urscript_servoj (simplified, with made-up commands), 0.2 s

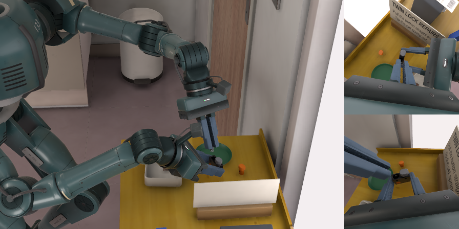R joints 56 16 -40 77 -121 61 -15, 648 -12 58, 51 63 -58, 78 -63 0, 41. L joints 80 12 -60 68 -117 82 12, 633 9 105, 40 -31 -87, -60 -80 1, 7. Torso joints 250. Base. Camera 954 -911 920, -33 73 -60, 91 42 1
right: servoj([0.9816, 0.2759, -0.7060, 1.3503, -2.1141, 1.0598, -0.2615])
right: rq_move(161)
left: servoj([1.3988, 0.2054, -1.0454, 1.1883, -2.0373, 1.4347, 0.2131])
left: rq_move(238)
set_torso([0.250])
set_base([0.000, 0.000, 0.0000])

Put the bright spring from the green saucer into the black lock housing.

right: servoj([0.9797, 0.2761, -0.7060, 1.3537, -2.1181, 1.0573, -0.2558])
right: rq_move(183)
left: servoj([1.4037, 0.1798, -1.0506, 1.1397, -2.0421, 1.4140, 0.1952])
left: rq_move(237)
set_base([0.000, 0.000, -0.0001])
